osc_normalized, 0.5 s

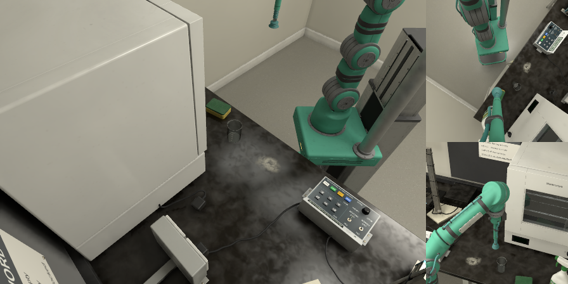R 392 36 397, 1 0 -100, 1 100 0, 40. Camera 563 886 853, 2 -63 -78, -100 -3 0

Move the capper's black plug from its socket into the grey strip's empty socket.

[0.097, 0.428, -0.189, 0.086, -0.198, -0.174, -1.00]
